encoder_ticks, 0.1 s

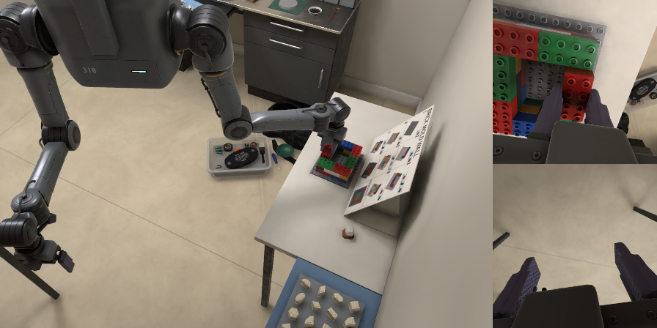R joints 7 0 -6 94 2 -101 4, 469 -206 157, 0 0 -100, 0 -100 0, 94. L joints -1 5 104 84 18 -89 -149, -81 651 83, 0 1 -100, -46 -89 0, 30. Torso joints 697. Base. Camera 877 394 1193, -62 -4 -79, -5 100 -1
2124,2044,1981,3122,2069,898,2095,94,2036,2110,3226,3005,2256,1032,354,30,697,0,0,2048

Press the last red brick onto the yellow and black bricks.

2124,2044,1981,3122,2069,898,2095,94,2038,2111,3229,2996,2254,1040,354,0,697,0,0,2048
